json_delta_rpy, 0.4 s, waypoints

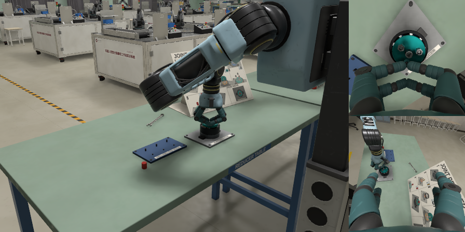R 418 -217 345, 30 76 -57, 95 -22 21, 112, tips 19 -66 131, 19 66 131, -19 66 131, -19 -66 131. L 329 54 60, 0 0 -100, -74 -67 0, 0, tips 19 8 108, 19 -9 108, -19 -5 107, -19 5 107. Base. Camera -345 885 525, 67 -64 -37, -70 -72 -1

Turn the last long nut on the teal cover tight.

{"right": {"position": {"x": 0.3, "y": -0.1, "z": -0.1}, "rotation": {"roll": -0.1, "pitch": 0.0, "yaw": 0.0}, "ring": {"ring_x": 0.0, "ring_y": 0.1, "ring_z": 0.0}}, "left": {"position": {"x": 1.7, "y": 1.5, "z": -0.3}, "rotation": {"roll": 0.0, "pitch": 0.1, "yaw": -6.5}, "thumb": {"thumb_x": 0.0, "thumb_y": -14.0, "thumb_z": -12.0}, "index": {"index_x": 0.0, "index_y": 21.1, "index_z": -21.0}, "middle": {"middle_x": 0.0, "middle_y": 18.1, "middle_z": -18.5}, "ring": {"ring_x": 0.0, "ring_y": -17.5, "ring_z": -17.5}}, "base": {"forward": 0.1, "left": -0.1, "turn_left": 0.0}}
